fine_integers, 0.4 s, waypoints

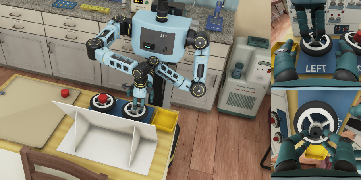R 457 12 107, 0 0 -100, -98 -20 0, 36, tips 18 -26 131, 19 26 131, -19 25 131, -19 -25 131. L 388 -4 108, 93 -1 -37, -1 -100 0, 112, tips 19 66 131, 19 -66 131, -19 -66 131, -19 66 131. Base. Camera 1495 290 1112, -73 -21 -64, -31 95 4
45720,1233,10734,-24286,19921,12,3560,1848,-2575,13140,1857,2605,13121,-1857,2479,13113,-1857,-2498,13105,38756,-439,10759,25953,-90,17637,11170,1857,6608,13105,1857,-6611,13103,-1857,-6562,13110,-1857,6638,13140,0,0,0

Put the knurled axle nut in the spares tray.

47463,545,10800,-10722,29542,30,3540,1849,-2592,13090,1857,2584,13115,-1857,2461,13123,-1857,-2492,13149,38789,-444,10756,25952,-98,17641,11170,1857,6608,13105,1857,-6610,13103,-1857,-6611,13103,-1857,6610,13103,15,21,12
